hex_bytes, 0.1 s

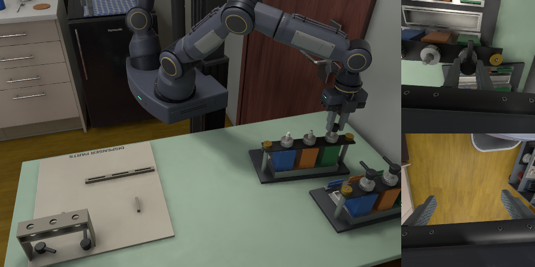R -460 470 1425, 0 100 0, 47 0 -88, 110. L 398 606 804, 0 100 -1, 99 0 15, 24. Base. Camera 775, 0 62 78, 100 -1 0

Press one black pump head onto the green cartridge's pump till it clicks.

800800800800800800000800800800800800800ABD800800800
